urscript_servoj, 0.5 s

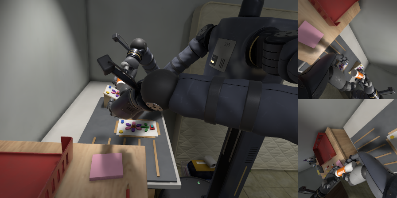R joints 34 18 -31 116 58 -76 130, 499 47 343, 3 100 -3, 50 -4 -87, 21, tips 15 31 124, 24 67 125, 5 67 125, -10 43 56, -22 42 51. L joints 71 73 -80 111 126 -39 90, 501 163 343, 0 -100 1, -49 0 87, 70, tips 15 -4 124, 24 -89 126, 6 -89 125, -10 -41 64, -22 -39 58. Torso joints 751. Base. Camera 509 637 531, -17 -90 -40, -98 15 9
servoj([0.5951, 0.3199, -0.5342, 2.0295, 1.0091, -1.3318, 2.2702]) # right
rq_move(199) # right
set_thumb([0.015, 0.031, 0.124]) # right
set_index([0.024, 0.067, 0.125]) # right
set_middle([0.005, 0.067, 0.125]) # right
set_ring([-0.010, 0.043, 0.056]) # right
set_little([-0.022, 0.042, 0.051]) # right
servoj([1.2381, 1.2687, -1.3879, 1.9445, 2.2010, -0.6792, 1.5775]) # left
rq_move(69) # left
set_thumb([0.015, -0.004, 0.124]) # left
set_index([0.024, -0.089, 0.126]) # left
set_middle([0.006, -0.089, 0.125]) # left
set_ring([-0.010, -0.041, 0.064]) # left
set_little([-0.022, -0.039, 0.058]) # left
set_torso([0.751])
set_base([0.000, 0.000, 0.0000])

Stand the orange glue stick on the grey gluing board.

servoj([0.6572, 0.4539, -0.5616, 1.9800, 1.0659, -1.4105, 2.0287]) # right
rq_move(238) # right
set_thumb([0.019, 0.063, 0.110]) # right
set_index([0.022, 0.050, 0.120]) # right
set_middle([0.006, 0.050, 0.119]) # right
set_ring([-0.010, 0.044, 0.055]) # right
set_little([-0.021, 0.042, 0.051]) # right
servoj([1.1836, 1.3464, -1.3278, 1.8607, 2.3414, -0.7900, 1.3950]) # left
rq_move(68) # left
set_middle([0.006, -0.089, 0.126]) # left
set_ring([-0.010, -0.040, 0.066]) # left
set_little([-0.021, -0.039, 0.059]) # left
